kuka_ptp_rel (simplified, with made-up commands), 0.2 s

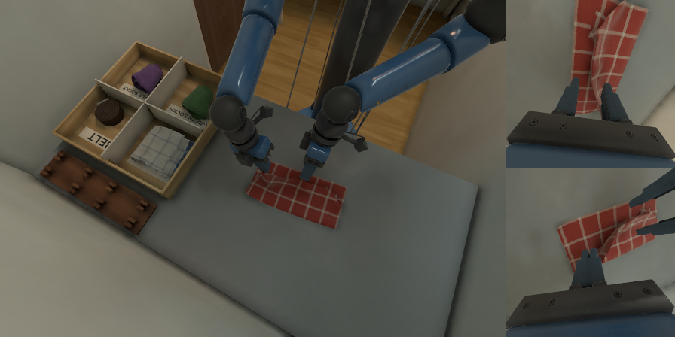R joints -12 4 76 22 -79 3, 430 -57 84, -5 37 -93, -7 93 37, 2. L joints -35 -10 91 -10 -65 -45, 379 50 78, 32 -2 -95, 94 13 31, 39. Torso joints 838. Base. Camera 664 74 731, -30 -22 -93, -50 86 -4

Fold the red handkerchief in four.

R: PTP_REL {A1 0.04, A2 0.06, A3 -0.11, A4 0.02, A5 0.01, A6 -0.05}
R: GRIP(0.0)
L: PTP_REL {A1 1.45, A2 2.11, A3 -3.09, A4 1.20, A5 -0.41, A6 -0.31}
